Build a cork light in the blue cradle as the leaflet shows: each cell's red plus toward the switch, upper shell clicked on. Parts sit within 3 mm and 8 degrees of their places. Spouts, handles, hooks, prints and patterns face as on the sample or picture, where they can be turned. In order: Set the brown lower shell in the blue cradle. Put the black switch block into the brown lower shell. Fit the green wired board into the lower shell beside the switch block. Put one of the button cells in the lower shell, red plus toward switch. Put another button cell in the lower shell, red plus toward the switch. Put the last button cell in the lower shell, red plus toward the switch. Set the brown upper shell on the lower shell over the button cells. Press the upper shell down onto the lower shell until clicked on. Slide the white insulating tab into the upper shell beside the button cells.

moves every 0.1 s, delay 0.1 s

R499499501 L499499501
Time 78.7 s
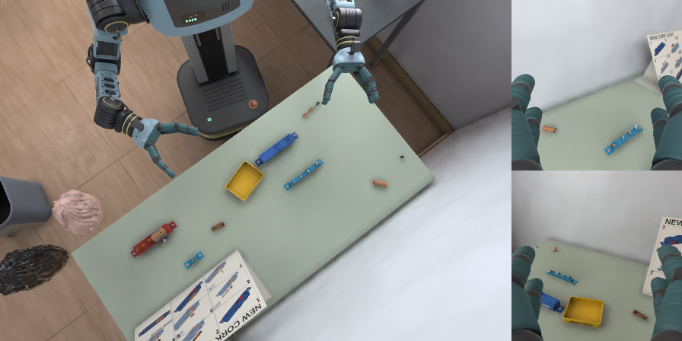C582 R454734295588508452452496412112t519434631i519566631m481566631r481434631e382772380 L569736332501507400400501499112t519566631i519434631m481434631r481566631e556759458

R496497503
R492494507
R485490512
R479485516
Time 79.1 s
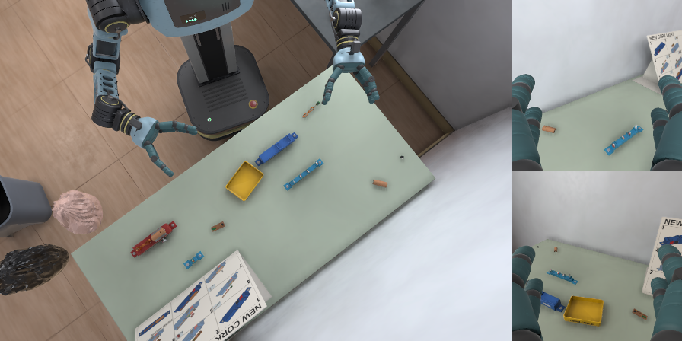C582 R452732296587508452452496412112t519434631i519566631m481566631r481434631e382772380 L569736332501507400400501499112t519566631i519434631m481434631r481566631e556759458

R477484516
R480486514
R487490510 L500500501
hold
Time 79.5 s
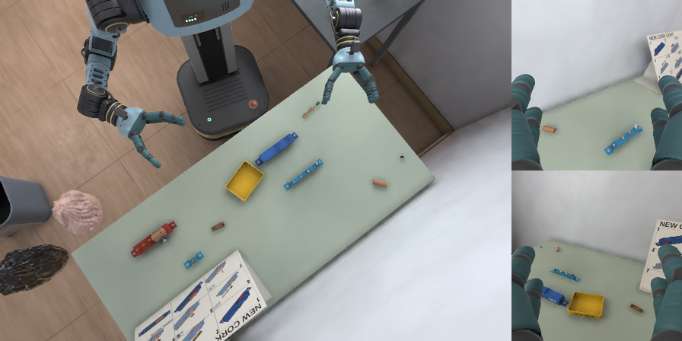C582 R445727301587509452452496412112t519434631i519566631m481566631r481434631e379770384 L569736332501507400400501499112t519566631i519434631m481434631r481566631e556759458

R498498502
hold
hold
R499500501
hold
L499499501
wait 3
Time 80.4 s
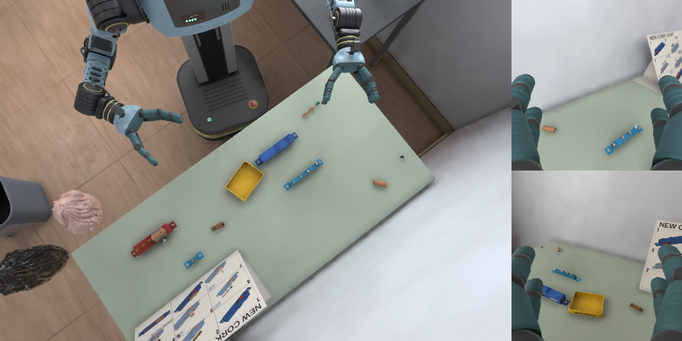C582 R444727302588508452452496412112t519434631i519566631m481566631r481434631e379770385 L569736332501507400400501499112t519566631i519434631m481434631r481566631e556759458

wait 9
B504498501
B513493505
L499500499 B525487509
B537482513
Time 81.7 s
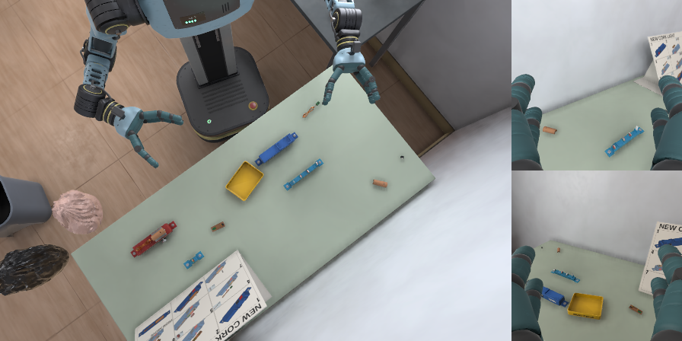C582 R445726298588508453454496411112t519434631i519566631m481566631r481434631e378770378 L570735330503507400400501497112t519566631i519434631m481434631r481566631e555759453

B546477516
B552474519
B554473520
B553474519
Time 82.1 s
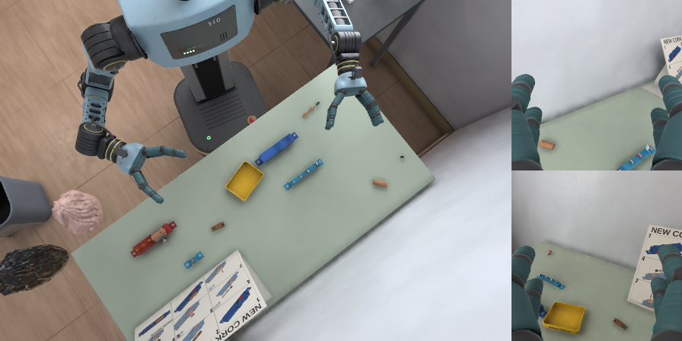C582 R448727275590508458458496409112t519434631i519566631m481566631r481434631e378770357 L571736312507507401400501493112t519566631i519434631m481434631r481566631e551759439

B549476517
B541480515
B531484512
B519490507
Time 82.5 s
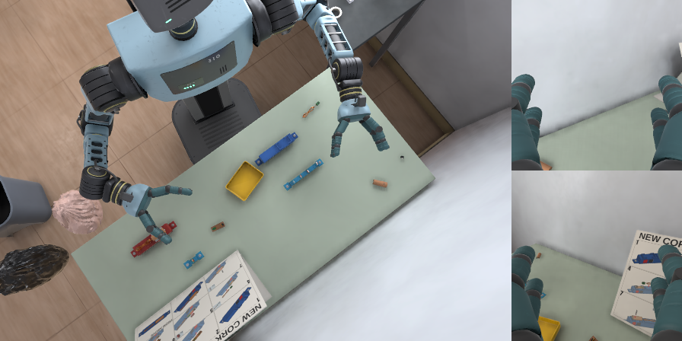C582 R453727251592509462463497407112t519434631i519566631m481566631r481434631e379770329 L574736295512508401401501488112t519566631i519434631m481434631r481566631e547759421

B508496503
hold
hold
hold
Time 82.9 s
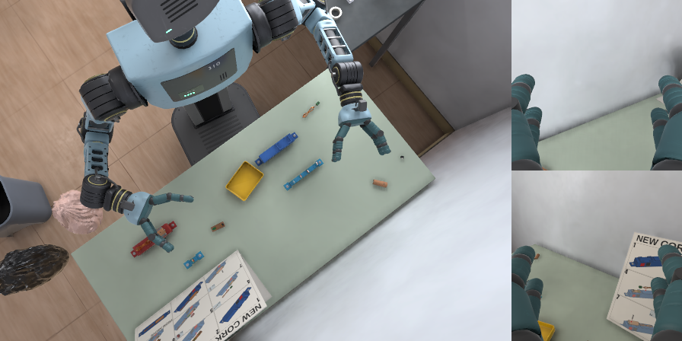C582 R454726249593508463463496407112t519434631i519566631m481566631r481434631e379770323 L574736294513507401401501487112t519566631i519434631m481434631r481566631e546759416

hold
hold
hold
hold
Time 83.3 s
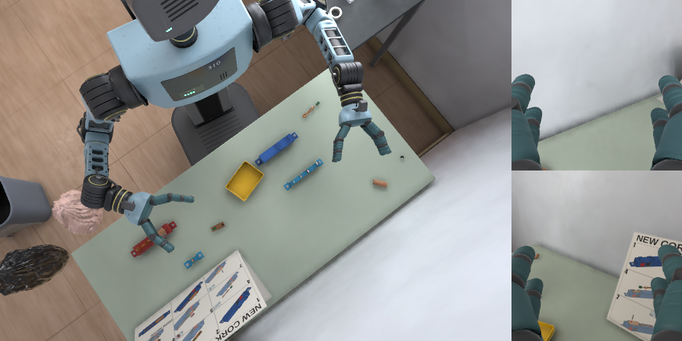C582 R454727248593509463463496407112t519434631i519566631m481566631r481434631e379770323 L575736293513507401401501487112t519566631i519434631m481434631r481566631e547759416

hold
hold
Lt500499500i500501500m500501500r500499500
L497501499500501500500t500488500i500512500m500512500r500488500
L494503498501502500500
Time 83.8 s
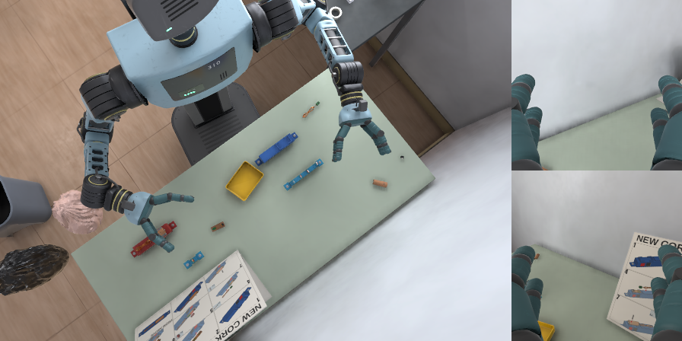C582 R454727248593508463463496407112t519434631i519566631m481566631r481434631e379770323 L575736293513507401401501487111t519563631i519436631m481436631r481564631e547759416

L485507493503505500500t500489500i500511500m500511500r500489500
L476512488505508500500t500489500i500511500m500511500r500489500
L464519481508512500500t500489498i500511500m500511500r500489500
L456523477510515500500t500489494i500511496m500511496r500489496
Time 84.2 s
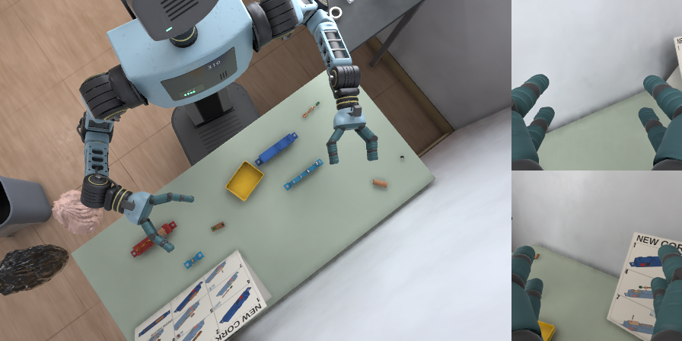C582 R454727248593508463463496407112t519434631i519566631m481566631r481434631e379770323 L567740289505513401400501496080t519547631i519451631m481451631r481549631e550759414

L450527474511517500500t500487486i500511490m500511490r500489490
L447528473512518500500t500485483i500515484m500515484r500485484
L446529473512519499500t500487486i500515484m500515484r500486484
L445529474512519498500t500491490i500512487m500512487r500488487
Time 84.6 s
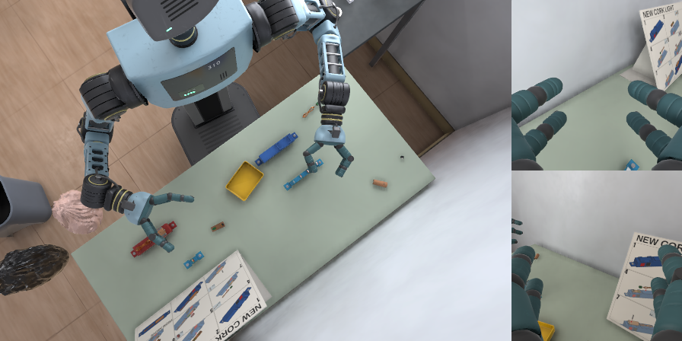C582 R454727248593509463463496407112t519434631i519566631m481566631r481434631e379770323 L548750279484526405401501517046t519530614i519467618m481467618r481533618e558759405

L445530474512519497500t500491495i500508491m500508491r500492491
L445529474512519497500t500491498i500508495m500508495r500492495e508510452
L445529474511520496500t500497499i500508497m500508497r500491497e502512448
L445529474511520496500t500498499i500501499m500501499r500498499e496512446
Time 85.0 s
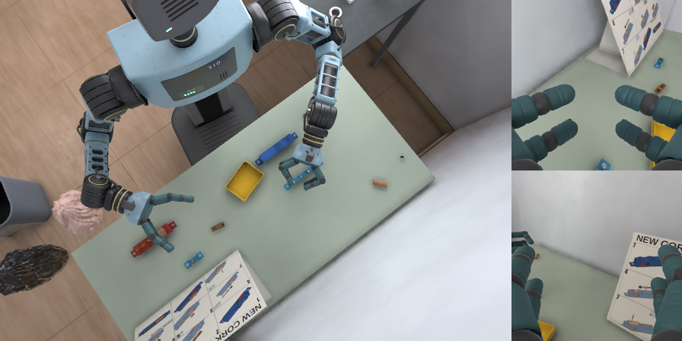C582 R454727248593509463463496407112t519434631i519566631m481566631r481434631e379770323 L531760271467538413406501535028t519521610i519476610m481476610r481524610e561761393

L444529474511520495500t500492495i500509494m500509494r500491494
L444528475511519494500t500497499i500504498m500504498r500496498
L444529475510519493500t500494497i500511494m500511494r500489494
L444529475509519493500t500502502i500498502m500498502r500502502
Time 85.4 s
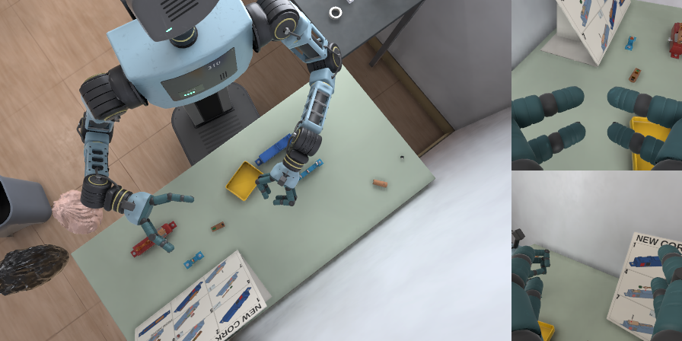C582 R454727248593509463463496407112t519434631i519566631m481566631r481434631e379770323 L511771262452551429417500556017t519516607i519483607m481483607r481517607e559765374

L444529475509519492500t500502502i500498503m500498503r500502503e476500443
L444529475509519492500e471497443
L444529475508519491500e468492444
L444529476508519491500e465487445
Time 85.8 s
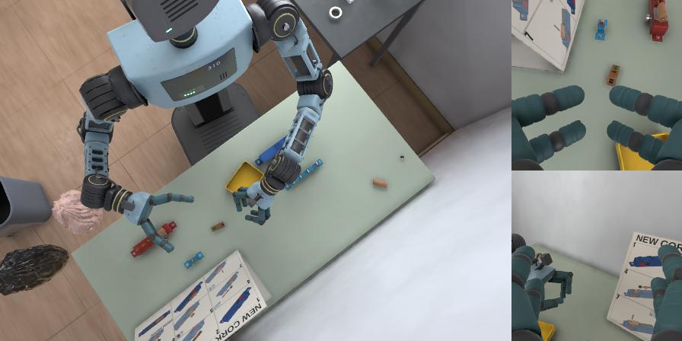C582 R454727248593509463463496407112t519434631i519566631m481566631r481434631e379770323 L488784252442564450435500576019t519518609i519482609m481482609r481517609e548764349

L446528477507518491500e461483447
L450526479506517491500e458481452
L458522483504514492500
L468518487503511494500
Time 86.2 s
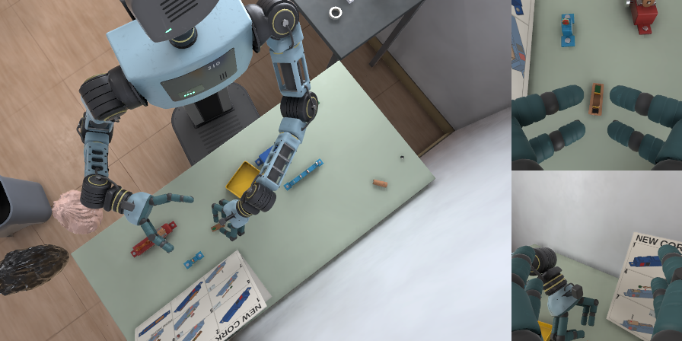C582 R454727248593508463463496407112t519434631i519566631m481566631r481434631e379770323 L472793245440573466451500587020t519518609i519482609m481482609r481518609e537760335

L480514492502506496500
L490511496501503498500
L496509499
L499506501
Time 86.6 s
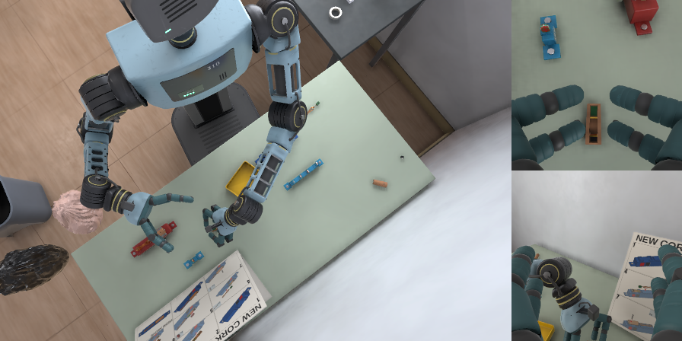C582 R454727248593508463463497407112t519434631i519566631m481566631r481434631e379770323 L465799242442577473457499591020t519518609i519482609m481482609r481518609e528755327

L500504501
hold
hold
hold
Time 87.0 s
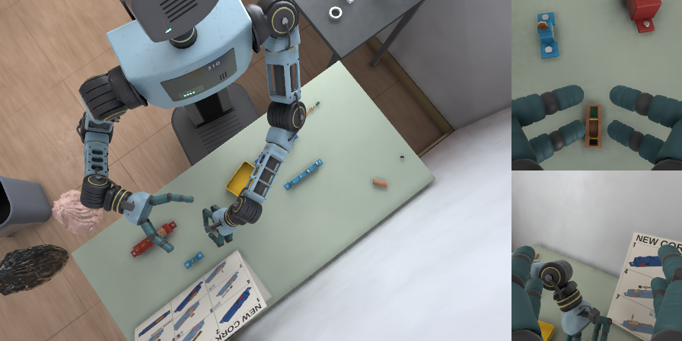C582 R454727248593508463463496407112t519434631i519566631m481566631r481434631e379770323 L465800242442577473457500590020t519518609i519482609m481482609r481518609e527755327

hold
hold
L501499502
hold
hold
L501499501
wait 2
L501505501
L502511500
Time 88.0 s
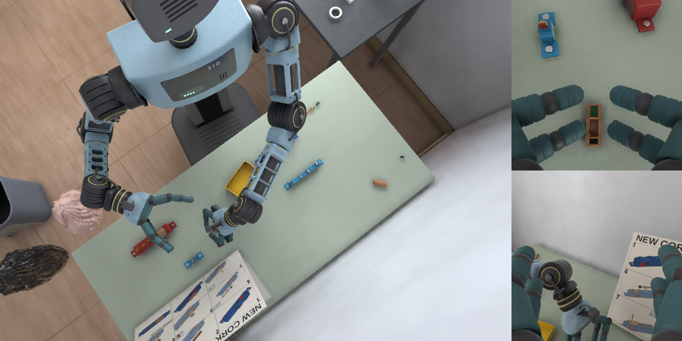C582 R454727248593508463463496407112t519434631i519566631m481566631r481434631e379770323 L465800242442577473457500590020t519518609i519482609m481482609r481518609e528755327

L502514500
L501513500
L501510500
L500507501
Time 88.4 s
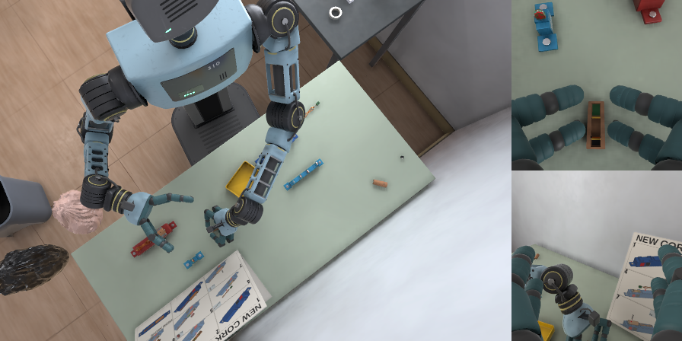C582 R454727248593508463463496407112t519434631i519566631m481566631r481434631e379770323 L466805241442577473458499591020t519518609i519482609m481482609r481518609e526755327

hold
hold
L501500501
hold
hold
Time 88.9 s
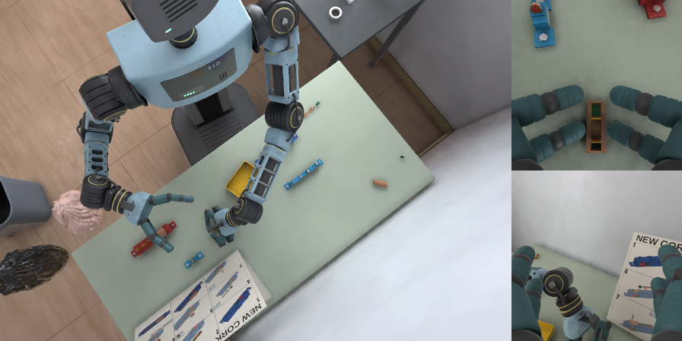C582 R454727248593508463463496407112t519434631i519566631m481566631r481434631e379770323 L466807241442577473457500591020t519518609i519482609m481482609r481518609e526755327

Lt500495500i500505500m500505500r500495500
hold
Lt500495500i500505500m500505500r500495500
Lt500495500i500505500m500505500r500495500
Lt500495500i500505500m500503500r500497500
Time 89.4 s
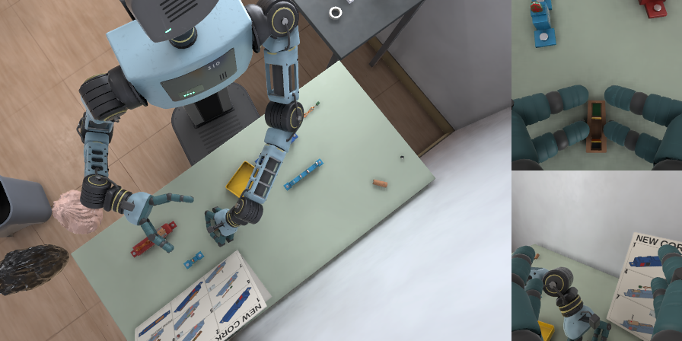C582 R454727248593508463463496407112t519434631i519566631m481566631r481434631e379770323 L466806241442577473457500590010t519513609i519487609m481486609r481513609e526755327

Lt500495500i500505500m500500499r500500499
Lt500495500i500505500m500499499r500501499
Lt500496500i500505500
Lt500500499i500501499m500503499r500497499
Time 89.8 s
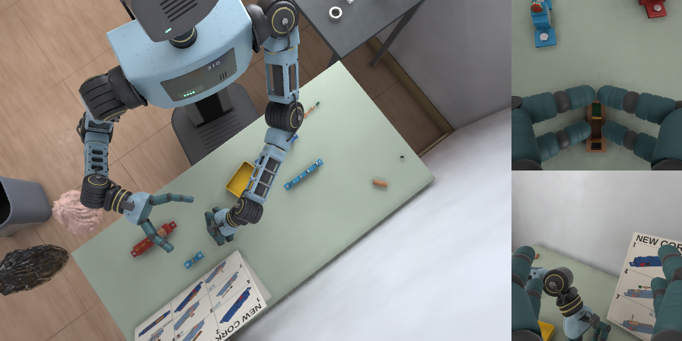C582 R454727248593508463463496407112t519434631i519566631m481566631r481434631e379770323 L466806241442577473457500590000t519507609i519492609m481487609r481513609e526755327

Lt500500499i500501498m500504499r500496499
hold
Lt500498499i500503498m500505498r500495498
Lt500497498i500505497m500506497r500494497
Lt500498499i500503498m500505498r500495498
Lt500499499i500501499m500503498r500497498
L500497501
L500493502
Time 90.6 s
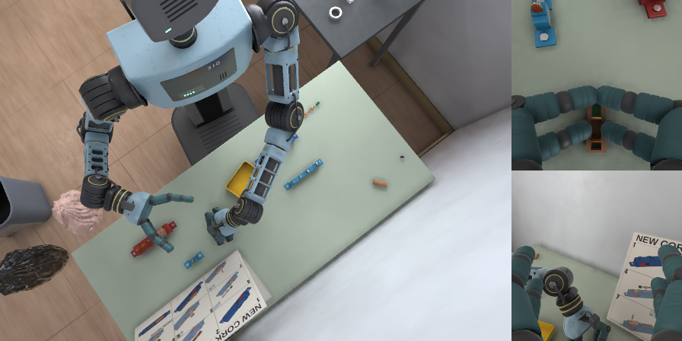C582 R454727248593508463463496407112t519434631i519566631m481566631r481434631e379770323 L466806241442577473457500590000t519506608i519493608m481488609r481512609e526755327

L502487504
L505481508
L512478516500499500500
L520477525500498500500e528512520
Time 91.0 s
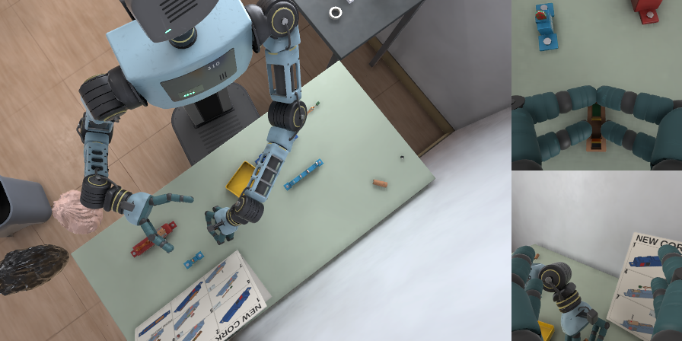C582 R454727248593508463463496407112t519434631i519566631m481566631r481434631e379770323 L468801243442577473457500590000t519506608i519493608m481488609r481512609e530756329

L528479535500497499500e535515530
L534481543500497499500e539515537
L538487548501497499500
L540493551501497500500
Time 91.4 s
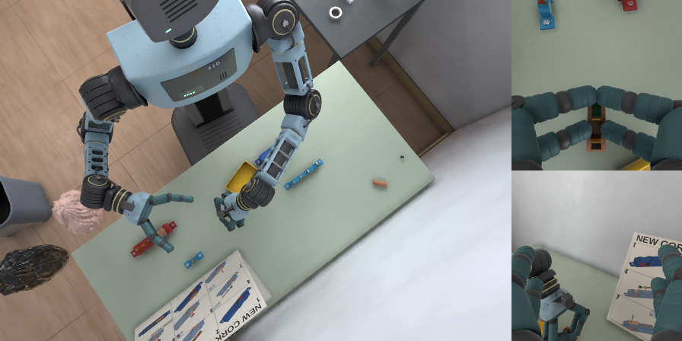C582 R454727248593508463463496407112t519434631i519566631m481566631r481434631e379770323 L477794255444577470454501589000t519506608i519493608m481488609r481512609e540761337

L540498551501497500500
L540500551501497500500
L540500551502497499500e532498552
L540500551502497499500
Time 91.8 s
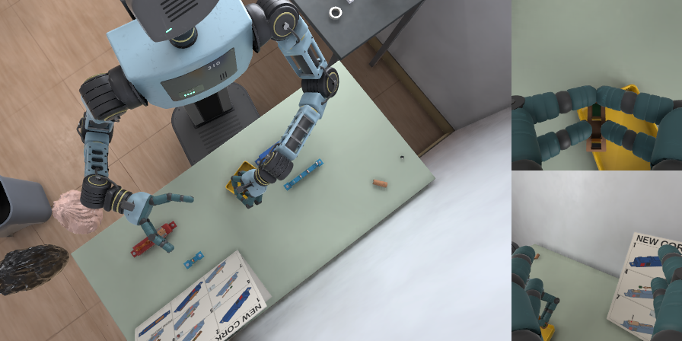C582 R454727248593508463463496407112t519434631i519566631m481566631r481434631e379770323 L493793275446578468449500586000t519506608i519493608m481488609r481512609e558763360

L540500551501497499500t500500499i500501499
L540500551501497499500t500500499
L540501551501497499500t500499500i500502499
L540501550501497499500t500499500
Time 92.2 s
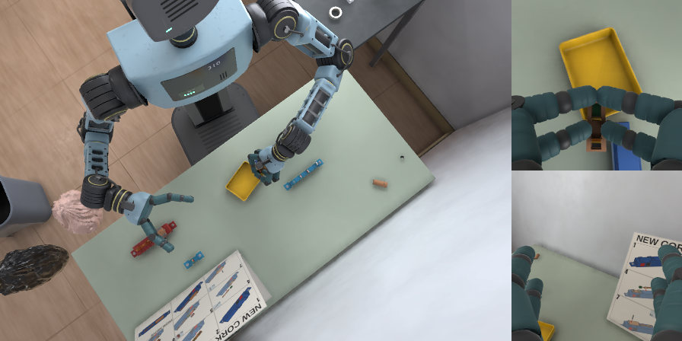C582 R454727248593508463463496407112t519434631i519566631m481566631r481434631e379770323 L508793292449579466445500584000t519507608i519493608m481488609r481512609e568756380

L538501548501497499500
L536500545501497499500
L529501537
L522501528501499500500
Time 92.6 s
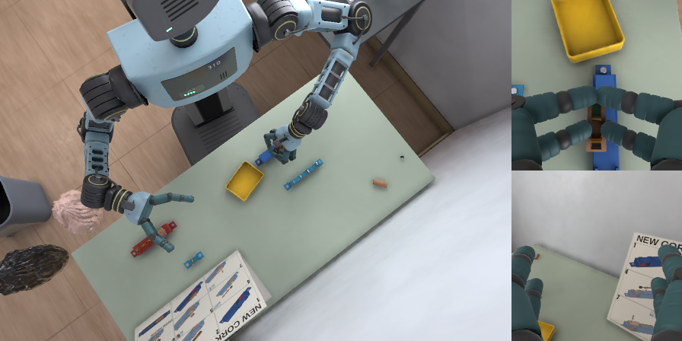C582 R454727248593508463463496407112t519434631i519566631m481566631r481434631e379770323 L520793307451579465442500582000t519506608i519493608m481488609r481512609e575743394

L513504517501499500500
L507507510
L503508504
L500507502
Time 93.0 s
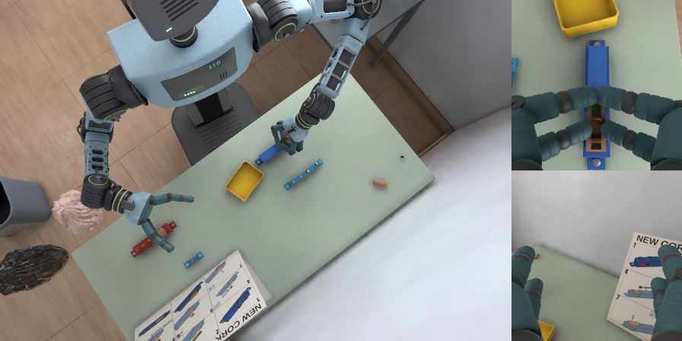C582 R454727248593508463463496407112t519434631i519566631m481566631r481434631e379770323 L525796313451580465441500581000t519506608i519493608m481488609r481512609e579732401

L499504501
hold
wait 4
L499500500
hold
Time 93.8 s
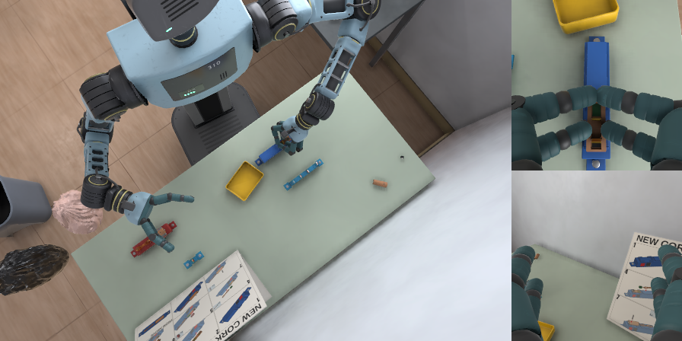C582 R454727248593509463463496407112t519434631i519566631m481566631r481434631e379770323 L524797313451580465441499581000t519506608i519493608m481488609r481512609e578733401

hold
hold
L498503501505500494500
L497506500509501488500
